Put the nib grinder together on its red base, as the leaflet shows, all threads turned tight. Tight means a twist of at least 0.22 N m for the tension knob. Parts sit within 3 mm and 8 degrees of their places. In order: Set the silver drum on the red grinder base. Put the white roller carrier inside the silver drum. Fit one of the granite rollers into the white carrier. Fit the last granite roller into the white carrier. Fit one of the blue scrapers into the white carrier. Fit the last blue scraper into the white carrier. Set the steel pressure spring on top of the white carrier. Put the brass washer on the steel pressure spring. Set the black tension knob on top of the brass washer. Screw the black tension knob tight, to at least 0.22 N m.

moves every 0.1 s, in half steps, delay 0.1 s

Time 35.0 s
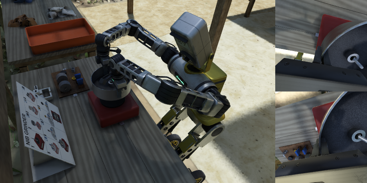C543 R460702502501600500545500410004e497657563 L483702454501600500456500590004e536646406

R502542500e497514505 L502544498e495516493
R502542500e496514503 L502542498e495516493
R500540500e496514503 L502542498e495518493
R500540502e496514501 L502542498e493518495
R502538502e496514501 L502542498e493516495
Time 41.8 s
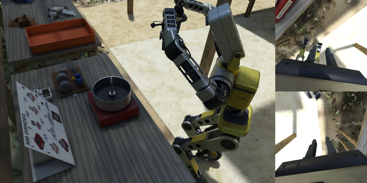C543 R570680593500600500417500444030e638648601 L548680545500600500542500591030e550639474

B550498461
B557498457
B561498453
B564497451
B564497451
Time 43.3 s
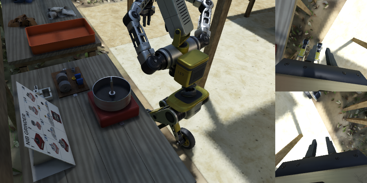C543 R561680656500600500402500480030e627648636 L522680620501600500573500568030e497639554

B505500520
L498500502 B507500527
R498500500 L498500500 B508500534
R498500498 B509501541
B511501547
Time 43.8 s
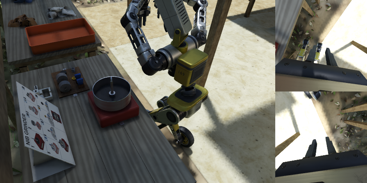C543 R549680656500600500404500472030e615648642 L513680617500600500567500574030e493639549

L498500500 B512500552
R498500500 B512500558
B513501563
B515501567
B516501571
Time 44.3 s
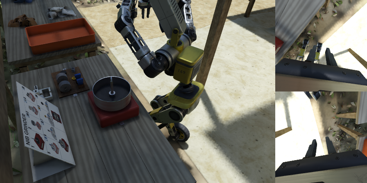C543 R517680652500600500412500453030e585648652 L491680606500600500550500586030e485639535

R500500500 L500500500 B516501575
B517501578
L500500498 B517501580
B517502581
B518502582
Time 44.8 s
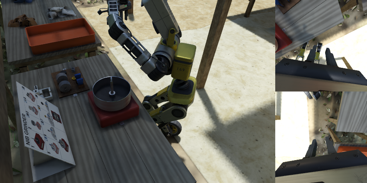C543 R476680635500600500429500429030e542648655 L464680583501600500523500597030e479639514

B518501582
B518501581
R500500500 B517501580
B517502579
B516502577
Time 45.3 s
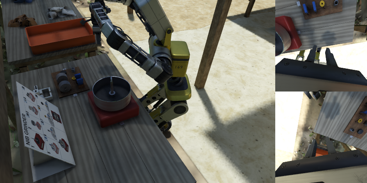C543 R440680605500600500455500411030e496648644 L444680552501600500492500600030e480639491

B516501573
B515500569
B514501565
B513501561
B512501556
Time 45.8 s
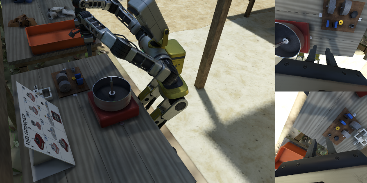C543 R417680570500600500481500402030e460648623 L436680520500600500465500594030e487639471

R500500502 B511500550
B509500544
R500500502 L500500502 B508500537
B507500531
R500500502 B505500524
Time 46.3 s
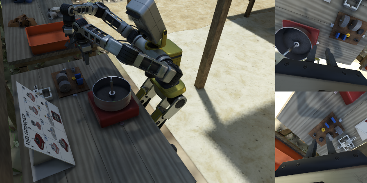C543 R408680544500600500500500400030e440648604 L436680498500600501448500586030e495639460

B504500517
L500498502 B502500509
R500500502
L500500502
hold
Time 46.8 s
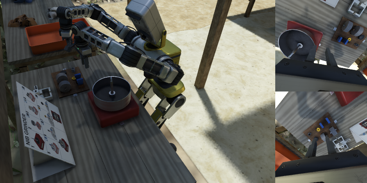C543 R406680536500600500505500400030e435648598 L436680492500600501443500582030e498639457

hold
R495504497500506500532 L507502483500498500500
R493510495500514498500 L517502465500494500500
R488516488499522496500 L524500439500492500500
R481518485499528496500 L532498422500490500500
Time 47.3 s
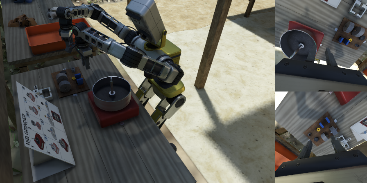C543 R405681536500600500500500400062e435648597 L438680488500600500442500581030e499639453

R479520481501532494500 L538496411500486500500
R476520480499534494500 L541496406500486500500e556494434
R476522480499536494500 L543496404500486500500
R477520482499536496500 L543494406500486500500
R474522480497536496500 L543496404500486498500
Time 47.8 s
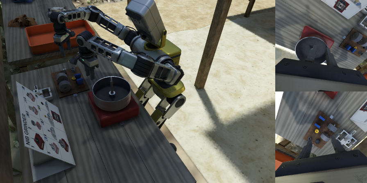C543 R399686531506600498470500405062e432649591 L448679464500600501433499574030e513638435

R474520480497536496500 L541496404500486498500
R476520480497536494500 L541496404500488500500e555506463
R476520478495536497500 L543496406498488500500
R474520480495534497500e495502481 L543494406498486498500
R474520480495534497500 L541496404500486498500
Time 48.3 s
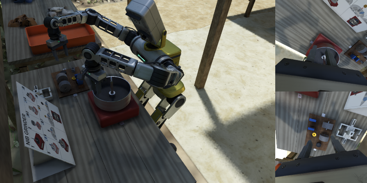C543 R392692525509599493439500421062e430652585 L459678437500600501424499565030e528641422

R474520480497536496500 L541498404500486500500
R474522480497536496500 L541498404500486500500
R474520478495536497500 L541498404500486500500
R474520480493536497500 L541500404498486500500
R474520478494534499500 L541502404498486498500e525508492
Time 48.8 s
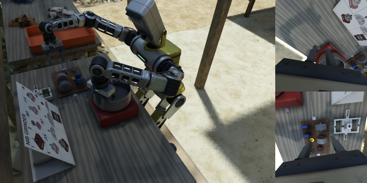C543 R385698519509599487416501446062e428654579 L471677411500600501416499554030e539645415

R474522480496534499500 L541504406500486498500
R474520480496536499500 L540506410500488500500
R474520478494536499500 L537512417498488500500
R472520478494534499500 L528518437498490500500
R472522480494534499500 L518520459500494500500
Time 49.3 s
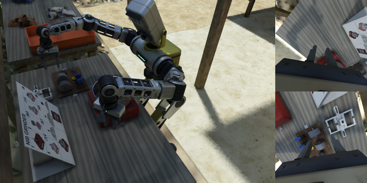C543 R378703513505598479403500477062e427657575 L482679385500600500410500543030e544649412

R472520480494536501500 L509512478
R472520480494536501500 L503504493498498500500
R472522480494536501500
R472522480494536501500
R472520480494534501500
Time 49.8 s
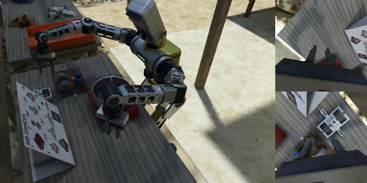C543 R370709508497596473401500512062e426661571 L484682380500600500408500540030e545650411

R472520480494534503500
R472522480494536503500
R473522482494536503500
R473522482494536503500e500504478
R473524482496536503500
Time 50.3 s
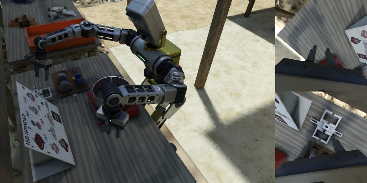C543 R362715503486595471410500544062e425664566 L484682380500600500408500540030e545650411

R473522484496534503500 L500500500
R473524484495534505500
R473524484495536505500
R475526484497536505500
R475524486497534505500
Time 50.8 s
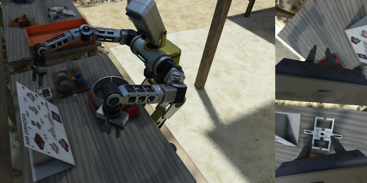C543 R355722498473593474430500572062e426667558 L484682380500600500408500540030e545650411

R478526489497532505500
R484522490499528504500
R489518494499522504500
R493512497498514502500
R498508500500508500500
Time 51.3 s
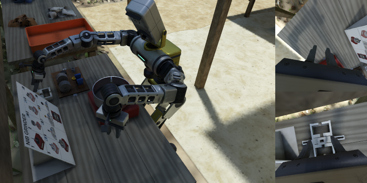C543 R350728495463591481453500588062e427672550 L484682380500600500408500540030e545650411

R498504500
R500502500500502502500
R500502500
hold
hold
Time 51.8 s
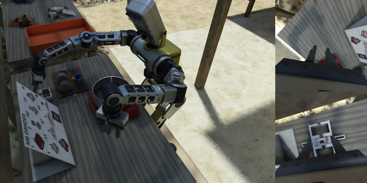C543 R349729495462591482457500590062e427672549 L484682380500600500408500540030e545650411

hold
R502512500
R502524498
R500534500
R502538500
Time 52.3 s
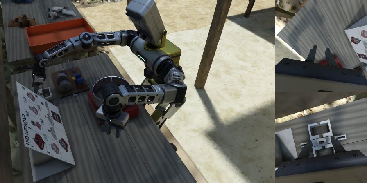C543 R350733495462591482457500590062e427674549 L484682380500600500408500540030e545650411

R500538500
R500530500
R500516498
R500504500
hold
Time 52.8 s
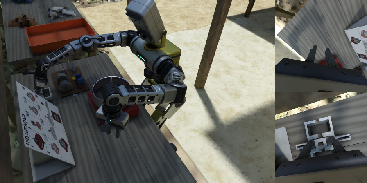C543 R350740495462591482457500590062e427678548 L484682380500600500408500540030e545650411

R500500500500500500460
R498500500500500500460
R500500500500500500472
hold
hold
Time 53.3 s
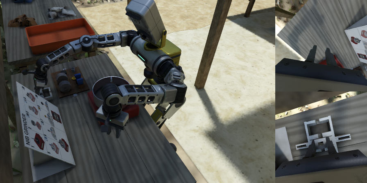C543 R350741495462591482457500590031e427678548 L484682380500600500408500540030e545650411

hold
R500480502
R503460504
R507432507498490500500
R516416510500478500500
R528404512500472500500
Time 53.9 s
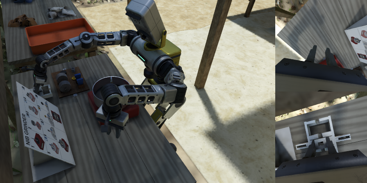C543 R351733496462591481454500589032e426672552 L484682380500600500408500540030e545650411

R544404507500468500500
R555408503500468498500
R565416499500468498500
R574424494500466500500
R582428493500466500500
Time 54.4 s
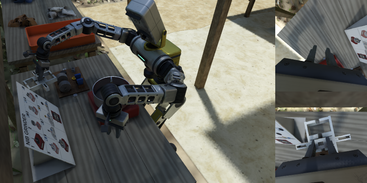C543 R363708497470591471431500572032e427656568 L484682380500600500408500540030e545650411

R587434490500468498500
R591442487500468498500
R595448484500466500500
R597450484500466500500
R599454484500468498500
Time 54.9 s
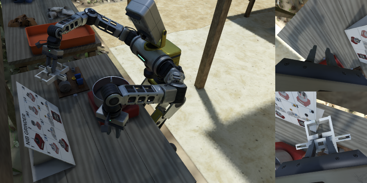C543 R387691494480591463412500547032e431647578 L484682380500600500408500540030e545650411

R598460482500468498500
R600464481500468500500
R602466481500466500500
R604470481500466498500
R602472479500468498500
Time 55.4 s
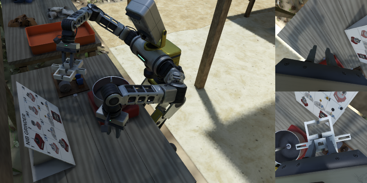C543 R415680489493591459401500517032e434642581 L484682380500600500408500540030e545650411

R604476479500468500500e512480486
R604478479500468500500e513478482
R604480479500468500500e511482478
R604484479500466500500e510486472
R604490479500466498500e511486468
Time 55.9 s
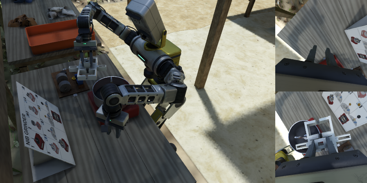C543 R443674483506591458401500486032e437637577 L484682380500600500408500540030e545650411

R602494479500468498500
R588500483500474500500
R571504486498478500500
R547508490498484498500
R527508493500490498500
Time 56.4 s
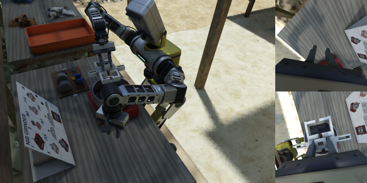C543 R469673478517591461409500459032e439634568 L484682380500600500408500540030e545650411

R514508498
R504506499500498500500
R500502500
R500500500
hold
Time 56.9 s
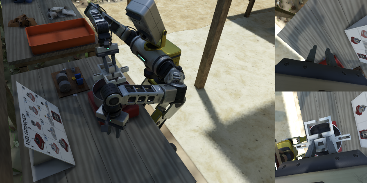C543 R473675477520591462411500455032e439635565 L484682380500600500408500540030e545650411

hold
hold
R498508500
R498518500500498502500
R498528500
R500534500500500500500
